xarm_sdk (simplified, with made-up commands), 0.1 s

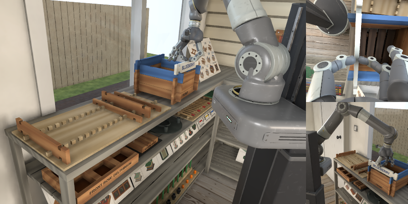R 150 -537 208, 9 13 -99, 81 -59 -1, 5, tips 0 -16 158, 30 95 176, 0 13 161, -30 95 176. Base. Camera 434 618 448, -9 -92 -39, -100 7 6
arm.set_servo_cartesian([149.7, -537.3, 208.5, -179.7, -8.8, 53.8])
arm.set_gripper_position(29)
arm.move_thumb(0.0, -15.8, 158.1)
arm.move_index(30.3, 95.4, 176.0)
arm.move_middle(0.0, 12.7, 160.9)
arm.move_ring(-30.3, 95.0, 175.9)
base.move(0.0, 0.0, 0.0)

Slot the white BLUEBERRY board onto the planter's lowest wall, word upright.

arm.set_servo_cartesian([147.5, -535.6, 207.3, -179.7, -8.7, 53.8])
arm.set_gripper_position(0)
arm.move_thumb(0.0, -8.6, 153.7)
arm.move_index(30.3, 96.2, 176.1)
arm.move_middle(0.0, 2.9, 155.2)
arm.move_ring(-30.3, 95.0, 176.0)
